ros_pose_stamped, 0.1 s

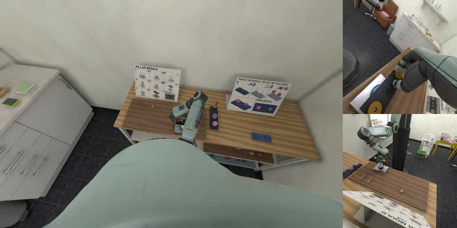R 529 -146 148, 0 4 -100, 7 100 4, 33, tips 19 30 148, 31 82 149, 9 82 150, -13 49 79. Camera 96 -13 979, 51 -10 -86, -19 -98 0
pose: {position: {x: 0.5291, y: -0.1460, z: 0.1483}, orientation: {x: 0.035, y: 0.999, z: 0.021, w: 0.000}}
gripper: {position: 0.0330}
thumb: {thumb_x: 0.0193, thumb_y: 0.0302, thumb_z: 0.1480}
index: {index_x: 0.0312, index_y: 0.0822, index_z: 0.1495}
middle: {middle_x: 0.0085, middle_y: 0.0823, middle_z: 0.1495}
ring: {ring_x: -0.0135, ring_y: 0.0485, ring_z: 0.0794}

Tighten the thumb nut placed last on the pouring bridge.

pose: {position: {x: 0.5291, y: -0.1458, z: 0.1466}, orientation: {x: 0.035, y: 0.999, z: 0.022, w: 0.000}}
gripper: {position: 0.0328}
thumb: {thumb_x: 0.0194, thumb_y: 0.0308, thumb_z: 0.1488}
index: {index_x: 0.0312, index_y: 0.0812, index_z: 0.1495}
middle: {middle_x: 0.0085, middle_y: 0.0808, middle_z: 0.1495}
ring: {ring_x: -0.0135, ring_y: 0.0487, ring_z: 0.0789}
